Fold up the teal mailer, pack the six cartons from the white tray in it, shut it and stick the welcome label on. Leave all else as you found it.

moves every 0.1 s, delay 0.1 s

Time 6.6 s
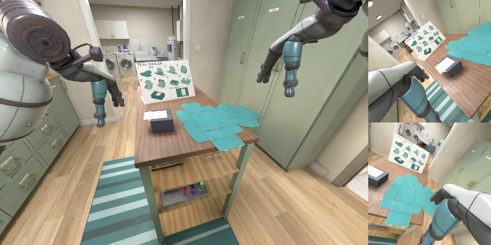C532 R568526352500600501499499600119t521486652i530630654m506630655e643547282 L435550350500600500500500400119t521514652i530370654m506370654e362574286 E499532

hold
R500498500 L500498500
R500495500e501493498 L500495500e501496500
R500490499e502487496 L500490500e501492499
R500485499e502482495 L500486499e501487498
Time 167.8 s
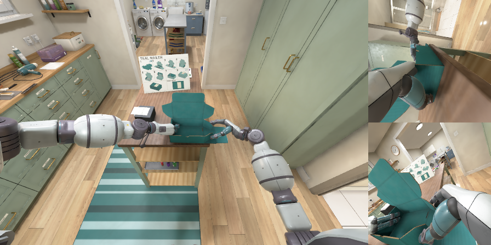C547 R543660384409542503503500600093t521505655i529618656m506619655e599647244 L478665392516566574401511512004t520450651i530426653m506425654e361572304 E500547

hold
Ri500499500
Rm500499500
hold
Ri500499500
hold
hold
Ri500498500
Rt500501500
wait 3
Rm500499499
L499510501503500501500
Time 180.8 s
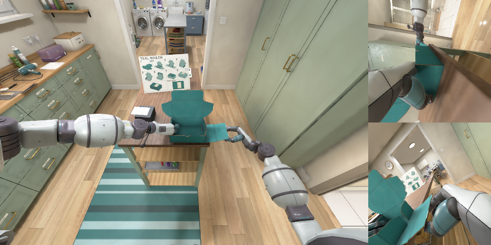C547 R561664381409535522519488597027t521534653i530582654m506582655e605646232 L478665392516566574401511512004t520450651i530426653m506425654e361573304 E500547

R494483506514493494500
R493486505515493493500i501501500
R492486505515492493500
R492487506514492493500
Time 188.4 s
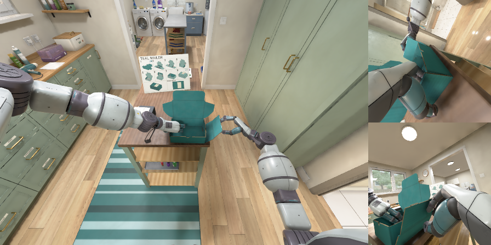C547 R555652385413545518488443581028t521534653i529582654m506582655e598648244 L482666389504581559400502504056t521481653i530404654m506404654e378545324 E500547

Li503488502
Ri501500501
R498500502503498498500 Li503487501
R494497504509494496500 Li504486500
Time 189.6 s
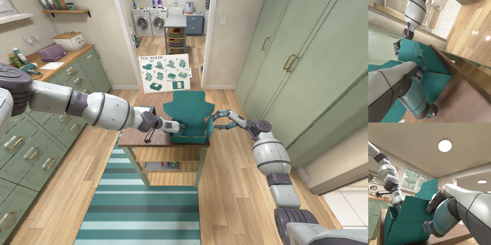C547 R546646389418555516455421543027t521534653i530581654m506582655e594644262 L482666389504581559400502504060t521480653i529396654m506404654e377545323 E500547

R486496507515490493500 Li505491501
R487495508515491493500 Li505492501
R488496507515491493500 Li505494501
R488497506515492492500
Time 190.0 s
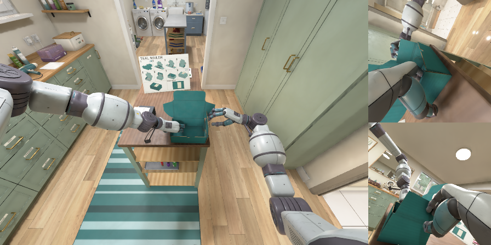C547 R541643391422559519443420518028t521534653i530582654m506582655e593641271 L482666389504581559400503504061t521481653i529395655m506404654e377545323 E500547

R488499506515493492500 Li505496500
R488500505516494491500
R488502505516495491500 Li505497500
R488502505516496490500 Li505497501
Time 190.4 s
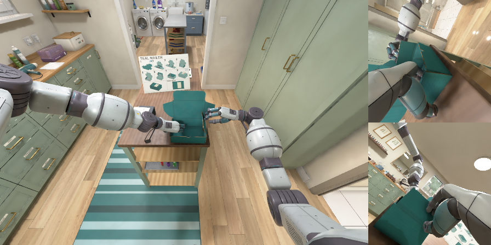C547 R536643393428564526433426494028t521534653i530582654m506582655e592639276 L482666389504581559400503504060t521481653i530396654m506404654e377545323 E500547

R491502504512497492500 Li504498501
R495502503506499496500 Li504499501
hold
Ri500502501 Li504500501
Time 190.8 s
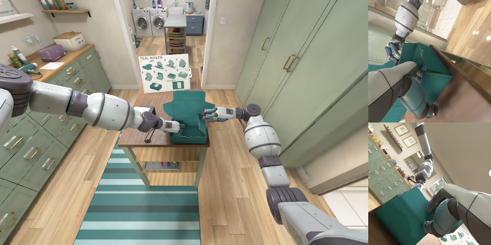C547 R534643394432565532428433484028t521534653i530582654m506582655e592639276 L483666389504581559400503504060t521481653i530397655m506404654e377545323 E500547

hold
R498503502503500497500i500502501 Li504500500
R497506503508500493500 Li504500500
R496509503512501489500e507500494 Li504501500
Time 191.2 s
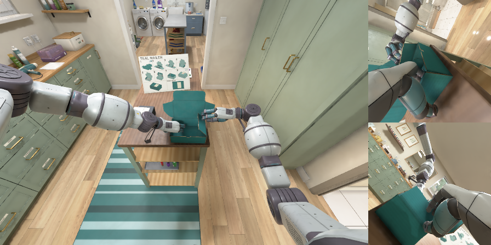C547 R533644394434567536425437480028t521534653i530583655m506582655e592639276 L483666389504581559400503504059t521481653i530397655m506404654e377545323 E500547

R495510502514501488500e508501491
R494510501513503488500 Li504502500
R494511501512505488500i500498499
R493511500512507487500i500497499 Li504503501
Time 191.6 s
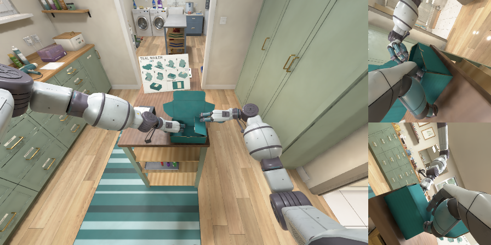C547 R532647395448569551415455473029t521534653i530585655m506582655e595640271 L483666389504581559400503503059t521481653i530398654m506404654e377545324 E500547

R492513499511508487500
R491515497510509488500i500497499 Li504504501
R492517496507510488500i500497499
R492519494503510489500t500499500i500499500m500501500 Li504504500
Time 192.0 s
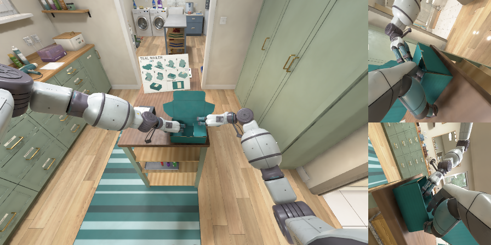C547 R529652395468568566405475480029t520533653i529582654m506582655e595643262 L483666389504581559400503504059t521481653i530399655m506404654e377545324 E500547

R494521494499509490500t501500500 Li504504500
R496523494493508492500i501500500
R499521495488506493500t502502500m500501500 Li504505500
R501516497489504495500
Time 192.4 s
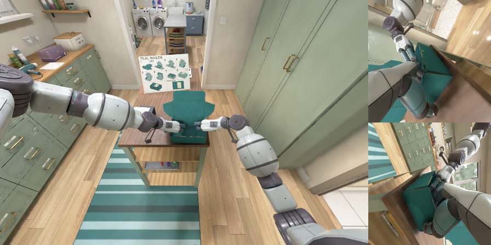C547 R529660391484576563401486493032t521531653i530584654m506583655e595644260 L483666389504581559400503503059t521481653i530398655m506404654e377545324 E500547

R501509500494502498500
Rt501502500
Rt500501500 Li503506501
hold
Rt500503500i500499500m500499500
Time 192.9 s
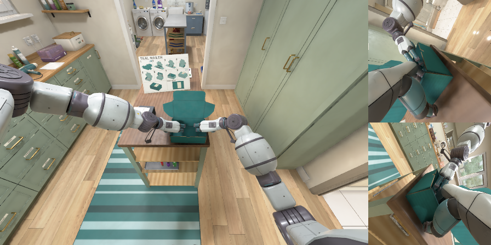C547 R529663391487580559401487495031t522533653i530584654m506583655e595644261 L483666389504581559400503504059t521481653i530399655m506404654e377545323 E500547

R501502501t500507498i500497499m500497499 Li503506500
R502502501t501514496i499492498m500495498
R502503502t501520494i499487496m500494497 Li503507500
R501502502t502522494i499485496m500494498
R501501501t502520494i500485496
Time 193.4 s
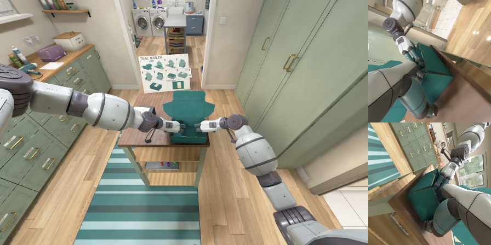C547 R530663391487580559401487495021t522538652i529581654m506578653e596644260 L483666389504581559400503504058t521481653i530400655m506404654e377545323 E500547

R501502501t502520494i500485496m500496499 Li503506500
Rt502521494i500484496m500495499
R501503501t502521493
R502503501m500494498
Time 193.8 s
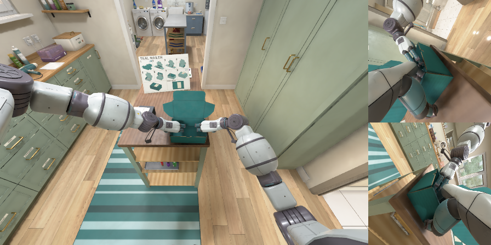C547 R530663391486579559401487495019t522540652i530581654m506577653e596644260 L483666389504581559400503504058t521481653i530399655m506404654e377545324 E500547

R502504502 Li503507499
R503504502
R503504502
R504505502i500483495 Li503508500
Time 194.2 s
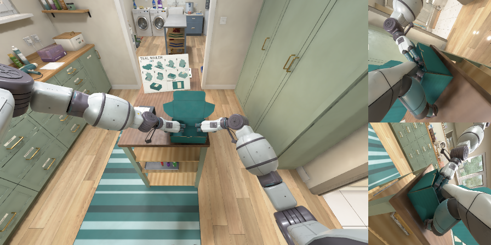C547 R530663391486579559401486495018t521541652i530581654m505578653e596644260 L483666389504581559400503503059t521481653i530399654m506404654e378546324 E500547

hold
Li503509500
hold
Li503510500
hold
R505505502t501510498i500491498m500497499
R507506502t500499500i500499500m500499500e499500499
R507506502t501505499i500494499e499500499 Li502510500
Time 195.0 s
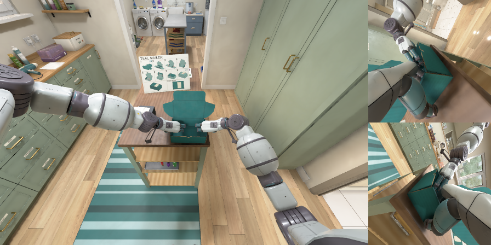C547 R531663391486579559401486495020t521541652i530584655m505580654e596644260 L483666390504581559400503503059t521481653i530399654m506404654e378546324 E500547

R505506502t502513496i500486496m501494498
Rt502521493i500479494m501490497 Li502511500
R503506503t502519494 Li503511500
hold
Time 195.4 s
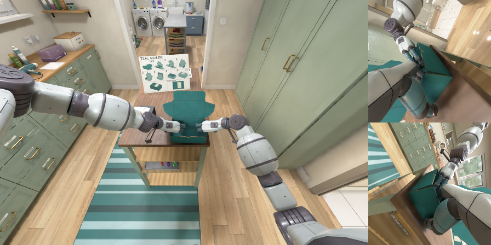C547 R531663391486579559401486495018t522544652i530584655m506580654e596644260 L483666390504581559400503503059t521481653i529399655m506404654e378546324 E500547

hold
Ri499480494
hold
R502506502 Li504511500
R500507502t502517494i500481494
R499507503499500499500t501508498i500491498m500495499
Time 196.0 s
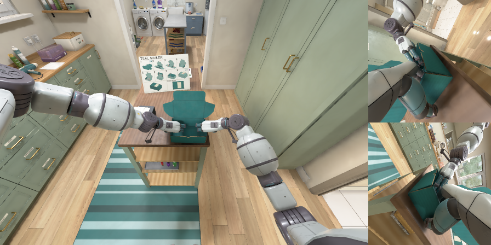C547 R531663391486579559401486495018t522544652i530583655m506580654e596644260 L483666390504581559400503503058t521481653i529400655m506404654e378546324 E500547

R497508503t500495501i500499500m500501500
Rt500493502i500495500m500499501 Li503510499
Ri500497500m500501500
Rt501508498i500494498m500498499
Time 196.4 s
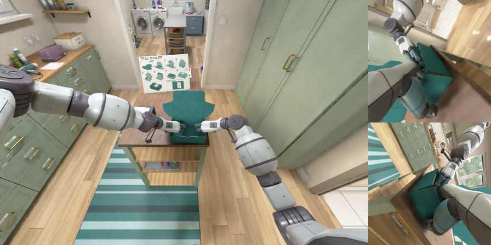C547 R530665391486580559401486495024t521538653i530583655m506580655e595644261 L483666390504581559400503503058t521481653i530401655m506404654e377546324 E500547

Rt501517495i500490497m500495498
Rt502525491i500484495m501492497
Rt502524492i500483495
hold
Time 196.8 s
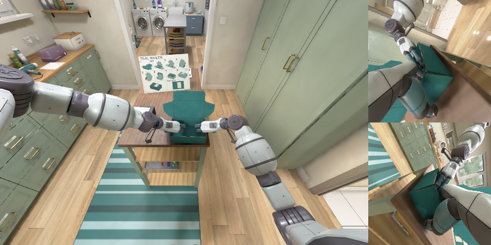C547 R530665391486580559401486495020t522540653i530582654m506579654e595644261 L483666390504581559400503504058t521481653i530401655m506404654e377546324 E500547

R500502501 Li504509499
R500502501m500494498
Rt502523492m500494498
hold
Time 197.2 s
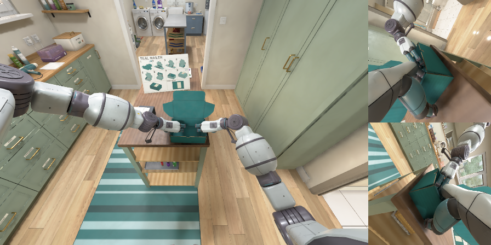C547 R530665392486580559401486495016t522542652i530579654m506577653e595644260 L483666390504581559400503504058t521481653i530400654m506404654e377546324 E500547

hold
Li503509500
Rt501516495i500490498 Li502507500
Rt500505499i500497500m500499500 Li502505500
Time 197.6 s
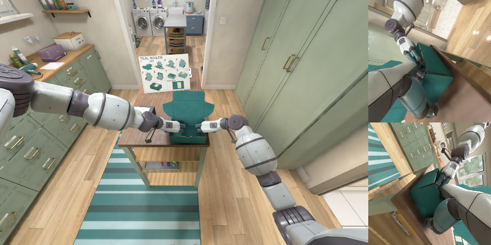C547 R530665392486580559401486495012t522544652i530577653m506576653e595644260 L483666390504581559400503503056t521481653i531404654m506404654e377545324 E500547

Rt499494501i500500502m500502502 Li502503500
Rt499494501
Rt499494501m499502502 Li502502501
Rt499500500m500499500 Li502501501
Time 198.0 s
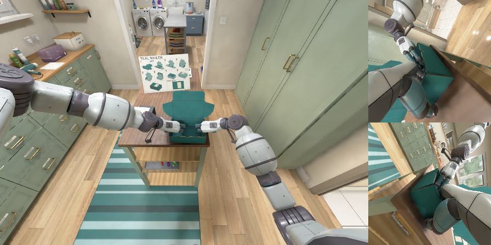C547 R530664392486580559401487495018t522539653i530578655m506578655e595644261 L483666390504581559400502504056t521481653i530404654m506404654e378545324 E500547

R501504502t500504499i500497499 Li502500501
Rt501508498i500495498m500497498
Rt501513496i500490497m500496498 Li503499501
Rt502519494i500485495m500494497 Li503498501
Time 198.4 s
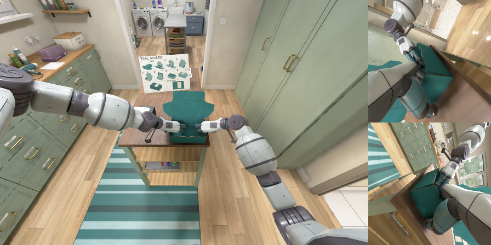C547 R530664392486580559401487495014t522542653i529577655m506576654e595644261 L483666390504581559400502504056t521481653i530403654m506404654e378545324 E500547

Rt502522492i500482494m500493497
Rt502522492 Li503497501
hold
R500503501t502521492i500489496 Li503496501
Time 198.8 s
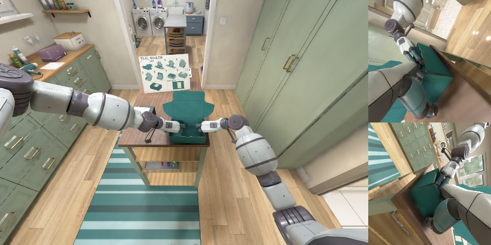C547 R531665392486580559401486495005t522546652i529570653m506572652e595644261 L483666389504581559400502504056t521481653i530403655m506404654e377545324 E500547

R500503501 Li503495501
Rm501496499
R500503501i500489496 Li504494501
hold
Li504493500
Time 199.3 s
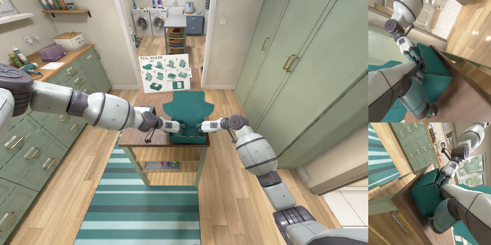C547 R531665392486580559401487495004t522546652i530571653m507572653e595644261 L483666390504581559400502504057t521481653i530402654m506404654e378545324 E500547

hold
R500503501500500499500t501519493
R500503501504500499500t501517494i500491497 Li504493501
R500503502509499500500t501515495i500492498
R500502502512499500500m500497499 Li504493501
R500502504513500500500t500514495i500493498 Li504492501
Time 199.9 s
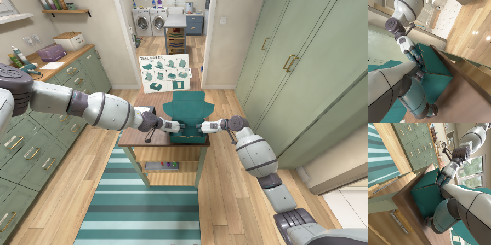C547 R531664392486575565401487493005t523546652i530571653m507572653e596645256 L483666390504581559400502504057t521481653i530401654m506404654e378545324 E500547

R500502504512500500500
R499502503511499500500t500513496i500494498
R499504503508499500500t499513496
R499507502505500500500t497513496 Li504492501
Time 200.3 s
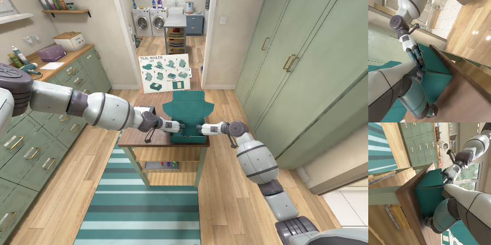C547 R531664393486565575401488491005t525546652i530571654m507572653e595647252 L482666390504581559400502504058t521481653i530401654m506404654e378545324 E500547

R499510502
R499513502
R499515502t496512495i499495498 Li504492501
R499516503t499512496i499493497m500498499
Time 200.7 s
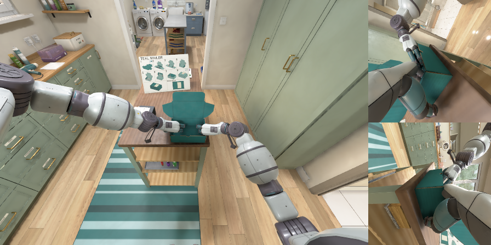C547 R531664394486565575401488492005t524546652i530571654m506572653e595647253 L482666390504581559400502503058t521481653i530400655m506404654e378545324 E500547

R499516503
hold
R499515503
Li505492501
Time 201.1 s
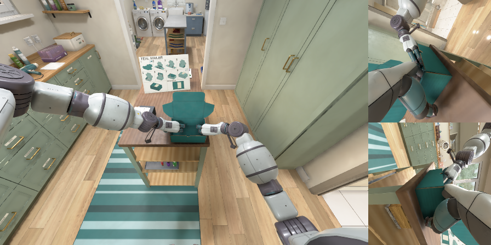C547 R532665394486566574401488493005t522546652i529571653m506572653e595647254 L482666391504581559400502503058t521481653i529400655m506404654e378546325 E500547

L501508501
L501496500499501502500i506492501
L501480498498502501500t500498500i503498500m500502500
L500463493495504498500t500497500i499505499m500503500
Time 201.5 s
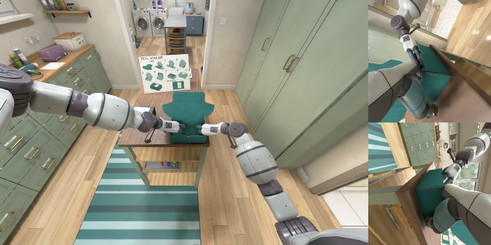C547 R531664393486566574401488493005t522547652i529571653m506572653e595647253 L482665388504581558400503503061t521481653i533394656m506404654e377542324 E500547

L497452488492505494500t500495500i497508499m500504500
L493458484489505491500i498508499m500503500
L490466487488503489500t500497500i499505500m500503500
L487479496487500487500i499505500
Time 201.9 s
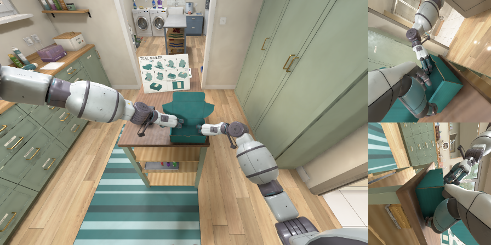C547 R531664393486566574401488492005t523547652i529571653m506573653e595647253 L481647383515586549401513509050t521476653i530404654m506408654e367532316 E500547

L484490502487497485500t500498500i500504500
L482497505488494485500t500501500i500501500
L481499506489493485500t501496500i500502500m500502500
L481499507489493485500t500499500m500501500
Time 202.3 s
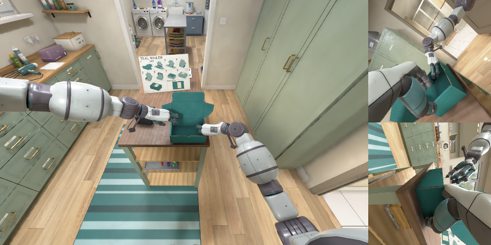C547 R531664393486566574401488492005t523547652i529571653m506573653e595647253 L475641381530589535405532499046t521475653i530407655m506410654e357541307 E500547

L481500506488494485500i500501500
L482499506488493484500t500496500i500503500m500502500
L482499506489493484500t500499500i500501500m500501500
L481500505489493485500
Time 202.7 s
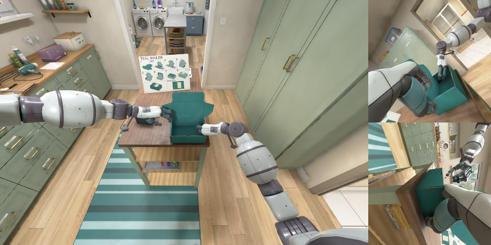C547 R531665393486566574401488492005t523547652i529572653m506573653e595647253 L468640383546586524415550484041t521472653i530410655m506412654e351551299 E500547

L481500506489493485500i500502500
L483501505489493485500
L483501505489493485500t500499500i500501500m500501500
L482501505489493485500t500498500i500501500
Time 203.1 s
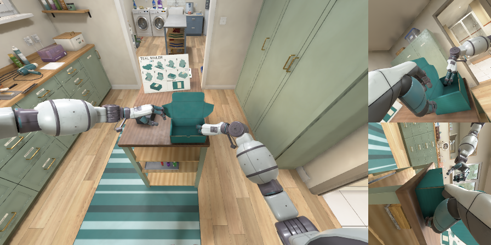C547 R531665393486566574401488492005t523547652i529572653m506573653e595647253 L463638384559579516427561469040t521472653i530411655m506412654e349557295 E500547

L483501506488493485500t500494499i500503500m500502500
L486501510488493487500t499500500i500501500m500500501
L490502515487492488500t500501500m500499500
L495503520486491490500m500499500
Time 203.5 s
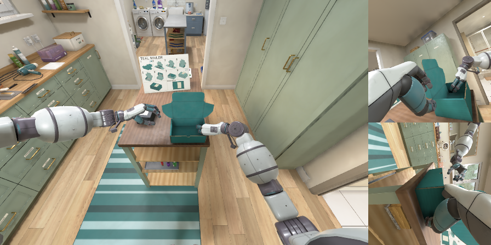C547 R531665393486566574401488492005t523547652i529572653m506573653e595647253 L456637387574567510446567450036t521469653i530413655m506413655e347563291 E500547

L497505523485491491500
L499503525485491492500
L498503525484490492500
L498503524484490492500
